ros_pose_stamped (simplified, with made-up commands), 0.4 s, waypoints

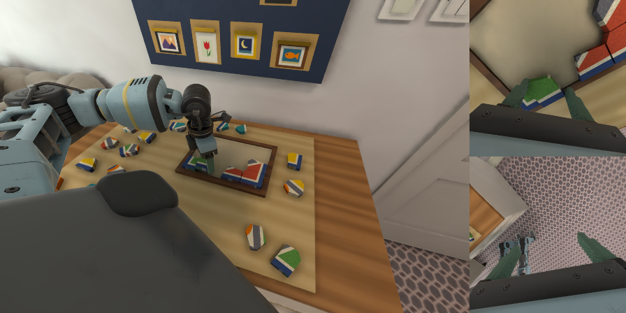R 376 -446 333, 0 0 -100, 0 -100 0, 110. L 425 391 51, 1 0 -100, -38 -93 -1, 70. Base. Head 43 46. Camera 197 55 477, 51 48 -71, 68 -73 0
right_pose: {position: {x: 0.3762, y: -0.4461, z: 0.3329}, orientation: {x: 1.000, y: 0.000, z: 0.001, w: 0.000}}
right_gripper: {position: 0.1100}
left_pose: {position: {x: 0.4252, y: 0.3915, z: 0.0507}, orientation: {x: -0.981, y: 0.193, z: -0.005, w: 0.002}}
left_gripper: {position: 0.0696}
base: {forward: 0.0000, left: 0.0000, turn_left: 0.000}
head: {pan: 0.749, tilt: 0.796}

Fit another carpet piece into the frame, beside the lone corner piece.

right_pose: {position: {x: 0.3762, y: -0.4460, z: 0.3330}, orientation: {x: 1.000, y: 0.000, z: 0.001, w: 0.000}}
left_pose: {position: {x: 0.4220, y: 0.3926, z: 0.0366}, orientation: {x: -0.981, y: 0.193, z: -0.005, w: 0.002}}
left_gripper: {position: 0.0676}
base: {forward: -0.0001, left: 0.0002, turn_left: 0.000}
